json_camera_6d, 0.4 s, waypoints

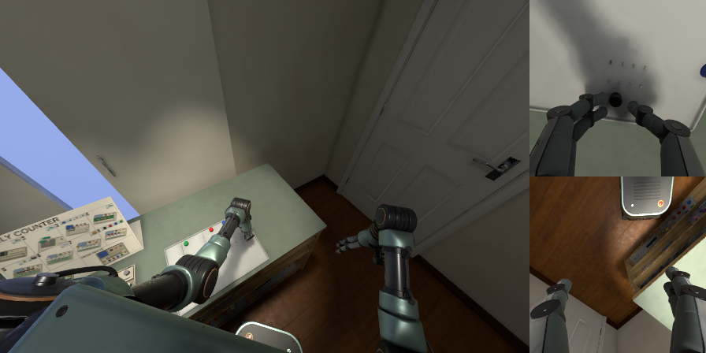R 346 275 638, 0 69 72, -97 -17 16, 126, tips 0 -75 146, 12 74 147, -12 74 147. L -98 288 895, 0 69 72, -61 -57 55, 27, tips 0 22 146, 12 -22 147, -12 -22 147. Base. Head 14 46. Camera 1664, 0 -69 -72
{"right": {"position": [0.346, 0.275, 0.638], "rotation": [-0.235, 0.699, -0.675, -0.972, -0.169, 0.163], "gripper": 0.126, "thumb": [0.000, -0.075, 0.146], "index": [0.012, 0.074, 0.147], "middle": [-0.012, 0.074, 0.147]}, "left": {"position": [-0.098, 0.288, 0.895], "rotation": [-0.791, 0.441, -0.424, -0.612, -0.568, 0.550], "gripper": 0.027, "thumb": [0.000, 0.022, 0.146], "index": [0.012, -0.022, 0.147], "middle": [-0.012, -0.022, 0.147]}, "base": [0.000, 0.000, 0.000], "head": [0.237, 0.801]}

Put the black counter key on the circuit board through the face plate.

{"right": {"position": [0.346, 0.275, 0.639], "rotation": [-0.235, 0.700, -0.675, -0.972, -0.169, 0.163], "gripper": 0.126, "thumb": [0.000, -0.075, 0.146], "index": [0.012, 0.074, 0.147], "middle": [-0.012, 0.074, 0.147]}, "left": {"position": [-0.098, 0.300, 0.908], "rotation": [-0.788, 0.445, -0.426, -0.616, -0.565, 0.549], "gripper": 0.021, "thumb": [0.000, 0.017, 0.146], "index": [0.012, -0.018, 0.147], "middle": [-0.012, -0.017, 0.147]}, "base": [0.000, 0.000, 0.000], "head": [0.237, 0.801]}
